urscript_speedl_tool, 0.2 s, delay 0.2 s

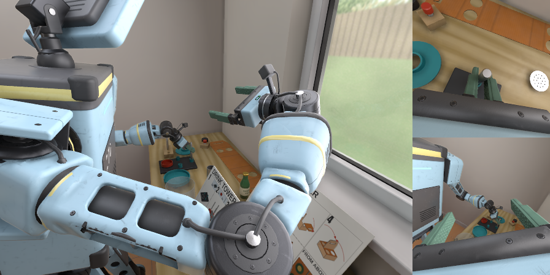R 57 143 580, -68 7 73, 65 -41 65, 110. L -90 552 1099, 60 75 29, 43 1 -90, 12. Base. Camera 641, -1 40 92, 100 1 0

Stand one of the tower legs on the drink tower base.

speedl(in_tool([0.000, 0.000, 0.000, 0.00, 0.00, 0.00]), a=5) # right
rq_move(0) # right
speedl(in_tool([0.013, -0.001, -0.028, 0.00, 0.00, 0.00]), a=5) # left
rq_move(254) # left
set_base([0.000, 0.000, 0.00])
